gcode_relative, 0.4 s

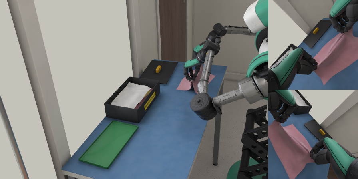R 457 -261 80, -1 0 -100, 96 27 -1, 0, tips 14 47 122, 19 57 125, 4 55 124, -12 51 121, -28 54 109. L 455 -74 81, 1 0 -100, -97 26 -1, 0, tips 14 -40 125, 22 -51 126, 3 -50 125, -13 -47 121, -28 -49 109. Base. Camera 112 1360 849, 38 -78 -49, -92 -39 -8

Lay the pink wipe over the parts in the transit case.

T1 G91 G1 X-1.2 Y-0.3 Z-2.3
T2 G91 G1 X-2.2 Y-0.7 Z-10.5
